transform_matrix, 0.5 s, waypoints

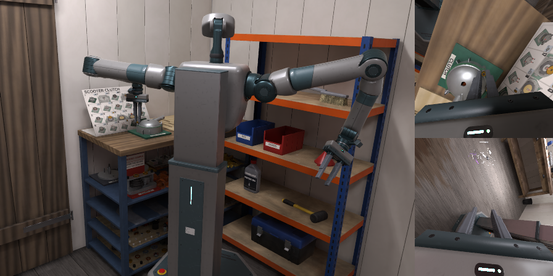R 16 -530 899, -64 30 -71, -31 74 60, 42. L 332 612 951, 0 0 -100, -26 97 0, 12. Base. Camera -1478 -582 1470, 89 36 -28, 38 -92 4
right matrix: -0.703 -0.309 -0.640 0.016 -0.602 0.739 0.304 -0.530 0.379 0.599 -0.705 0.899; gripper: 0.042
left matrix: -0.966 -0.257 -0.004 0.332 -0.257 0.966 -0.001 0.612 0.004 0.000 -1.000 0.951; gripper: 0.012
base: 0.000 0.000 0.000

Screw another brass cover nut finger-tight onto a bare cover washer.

right matrix: -0.702 -0.308 -0.642 0.016 -0.602 0.738 0.304 -0.529 0.380 0.600 -0.704 0.899; gripper: 0.043
left matrix: -0.931 -0.365 -0.006 0.332 -0.365 0.931 -0.001 0.613 0.005 0.001 -1.000 0.951; gripper: 0.027
